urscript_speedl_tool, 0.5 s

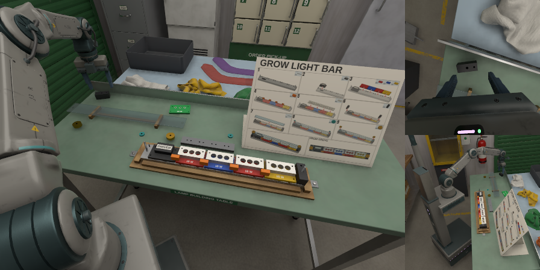R -438 439 744, 1 100 0, 98 0 20, 74. Base. Camera 509, 1 71 71, 100 -1 0

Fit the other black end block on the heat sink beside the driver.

speedl(in_tool([0.019, -0.025, 0.031, 0.00, 0.00, -0.07]), a=5)
rq_move(84)
set_base([0.000, 0.000, 0.000])
